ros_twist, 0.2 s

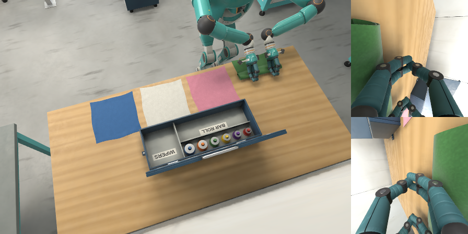R 640 -64 41, 88 -1 -47, -47 0 -88, 0, tips 0 -2 144, 12 2 146, -12 4 145. L 641 71 40, 90 -1 -45, 45 0 90, 0, tips 0 2 144, 12 -3 146, -12 -3 146. Base. Camera 1204 -707 1180, -38 10 -92, 29 96 -2

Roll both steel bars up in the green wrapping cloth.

right_twist: {linear: {x: -0.050, y: -0.001, z: -0.006}, angular: {x: -0.02, y: 0.33, z: 0.00}}
right_gripper: {position: 0.000}
right_thumb: {thumb_x: 0.000, thumb_y: 0.000, thumb_z: 0.000}
right_index: {index_x: 0.000, index_y: 0.000, index_z: 0.000}
right_middle: {middle_x: 0.000, middle_y: 0.000, middle_z: 0.000}
left_twist: {linear: {x: -0.051, y: 0.000, z: -0.005}, angular: {x: -0.01, y: 0.38, z: 0.00}}
left_gripper: {position: 0.000}
left_thumb: {thumb_x: 0.000, thumb_y: 0.000, thumb_z: 0.000}
left_index: {index_x: 0.000, index_y: 0.000, index_z: 0.000}
left_middle: {middle_x: 0.000, middle_y: 0.000, middle_z: 0.000}
cmd_vel: {linear: {x: 0.000, y: 0.000}, angular: {z: 0.00}}
